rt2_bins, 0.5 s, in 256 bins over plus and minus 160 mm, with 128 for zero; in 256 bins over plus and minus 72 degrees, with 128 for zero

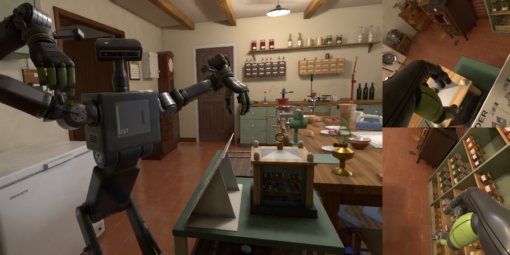R 375 -357 487, 0 0 -100, 100 0 0, 22, tips 15 21 124, 15 72 125, 6 43 74, -10 40 66, -21 39 60. L 431 263 396, 0 0 -100, -100 0 0, 42, tips 15 -18 124, 24 -75 126, 6 -75 125, -10 -40 66, -22 -39 59. Base. Camera 1015 -582 514, -70 70 -17, 71 70 -4

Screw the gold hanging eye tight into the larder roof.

1 128 128 128 128 128 128 198 128 128 128 128 128 128 128 128 128 128 128 128 128 128 128 128 128 128 128 128 128 143 128 128 128 128 128 128 128 128 128 128 128 128 128 128 128 128 128 128
